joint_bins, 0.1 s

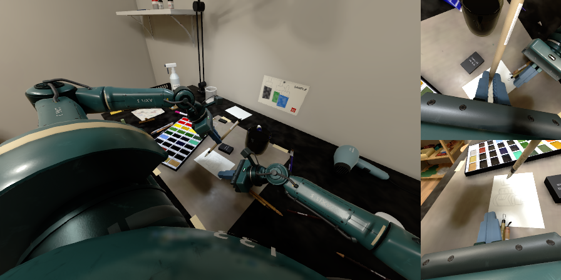R joints 68 -3 -98 74 -63 33 -58, 342 258 16, -27 80 -54, 95 32 0, 0. L joints 80 94 -86 123 -83 53 -19, 400 338 113, 40 -37 -84, -68 -73 0, 10. Torso joints 292. Base. Head 46 41. Camera 87 60 477, 52 54 -66, 72 -70 0

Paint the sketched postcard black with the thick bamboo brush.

128 128 128 128 128 128 128 0 127 127 127 127 127 126 128 0 128 128 128 128 128 128
